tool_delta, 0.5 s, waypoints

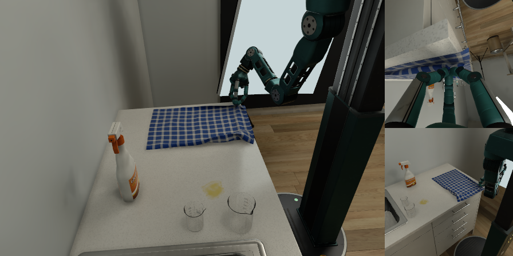R 180 652 1176, -21 67 -71, 67 -44 -61, 0, tips 0 -8 153, 8 5 153, -6 4 154. Camera 688, -3 56 83, 100 5 0

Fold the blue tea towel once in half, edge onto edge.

R513493497500500503502t500514492i483490489m517490489
